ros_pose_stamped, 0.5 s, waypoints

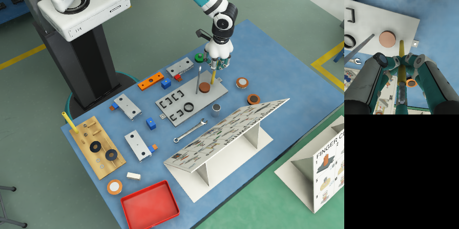R 616 295 143, 1 0 -100, 72 70 0, 7, tips 0 -11 146, 11 -3 147, 7 10 147, -7 10 146, -11 -3 147. Base. Camera 1035 -326 1025, -36 33 -87, 67 74 0
pose: {position: {x: 0.6156, y: 0.2945, z: 0.1435}, orientation: {x: 0.389, y: 0.921, z: 0.001, w: 0.003}}
gripper: {position: 0.0071}
thumb: {thumb_x: 0.0000, thumb_y: -0.0107, thumb_z: 0.1455}
index: {index_x: 0.0105, index_y: -0.0034, index_z: 0.1467}
middle: {middle_x: 0.0068, middle_y: 0.0098, middle_z: 0.1465}
ring: {ring_x: -0.0068, ring_y: 0.0099, ring_z: 0.1460}
little: {little_x: -0.0108, little_y: -0.0031, little_z: 0.1467}
base: {forward: 0.0000, left: 0.0000, turn_left: 0.000}

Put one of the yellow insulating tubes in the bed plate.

pose: {position: {x: 0.6155, y: 0.2944, z: 0.1415}, orientation: {x: 0.385, y: 0.923, z: 0.003, w: 0.005}}
gripper: {position: 0.0000}
thumb: {thumb_x: 0.0000, thumb_y: -0.0098, thumb_z: 0.1445}
index: {index_x: 0.0077, index_y: -0.0019, index_z: 0.1452}
middle: {middle_x: 0.0053, middle_y: 0.0073, middle_z: 0.1451}
ring: {ring_x: -0.0050, ring_y: 0.0078, ring_z: 0.1446}
little: {little_x: -0.0084, little_y: -0.0021, little_z: 0.1453}
base: {forward: 0.0003, left: 0.0002, turn_left: 0.000}
